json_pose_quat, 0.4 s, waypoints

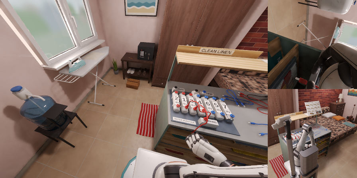R 348 -204 847, 89 -11 -44, 8 99 -10, 10, tips 24 44 154, 25 89 156, 9 62 105, -14 57 94, -30 55 85. Base. Head 14 43. Camera 20 175 1541, 71 17 -69, 23 -97 0
{"arm": {"position": [0.348, -0.204, 0.847], "rotation": [0.527, 0.007, 0.847, -0.062], "gripper": 0.010, "thumb": [0.024, 0.044, 0.154], "index": [0.025, 0.089, 0.156], "middle": [0.009, 0.062, 0.105], "ring": [-0.014, 0.057, 0.094], "little": [-0.030, 0.055, 0.085]}, "base": [0.000, 0.000, 0.000], "head": [0.236, 0.757]}

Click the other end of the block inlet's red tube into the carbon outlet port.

{"arm": {"position": [0.369, -0.204, 0.835], "rotation": [0.527, 0.006, 0.848, -0.060], "gripper": 0.011, "thumb": [0.024, 0.044, 0.155], "index": [0.024, 0.089, 0.157], "little": [-0.029, 0.056, 0.085]}}
